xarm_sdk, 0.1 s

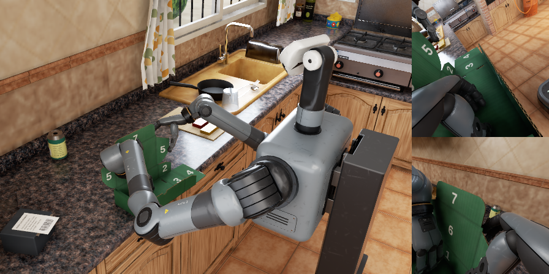R 613 -144 1054, 6 49 -87, 94 27 22, 64, tips 17 6 124, 27 87 125, 6 87 124, -16 87 121. L 574 16 922, -11 12 -99, 4 99 12, 31, tips 17 -23 124, 26 -70 125, 6 -70 124, -15 -72 121. Base. Camera -200 928 1866, 43 -75 -50, -85 -52 4
right.set_servo_cartesian([612.5, -143.8, 1054.5, 166.1, -26.2, 112.1])
right.set_gripper_position(566)
right.move_thumb(17.1, 6.3, 123.9)
right.move_index(27.2, 86.6, 124.6)
right.move_middle(5.6, 86.9, 124.3)
right.move_ring(-16.2, 87.1, 121.2)
left.set_servo_cartesian([573.8, 15.6, 921.7, 173.3, -6.7, 178.2])
left.set_gripper_position(271)
left.move_thumb(16.9, -23.0, 123.6)
left.move_index(25.7, -70.4, 124.9)
left.move_middle(5.6, -69.7, 124.2)
left.move_ring(-14.8, -72.1, 121.2)
base.move(0.0, 0.0, 0.0)

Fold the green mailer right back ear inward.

right.set_servo_cartesian([617.2, -146.1, 1051.4, 165.5, -26.2, 117.3])
right.set_gripper_position(482)
right.move_thumb(17.1, 16.3, 123.9)
right.move_index(27.2, 80.6, 124.7)
right.move_middle(5.6, 83.9, 124.3)
right.move_ring(-16.2, 82.1, 121.2)
left.set_servo_cartesian([573.4, 16.2, 907.8, 172.2, -8.2, 178.4])
left.set_gripper_position(377)
left.move_thumb(17.1, -23.1, 123.6)
left.move_index(25.8, -70.3, 125.0)
left.move_middle(5.6, -94.7, 129.3)
left.move_ring(-14.8, -73.2, 121.4)
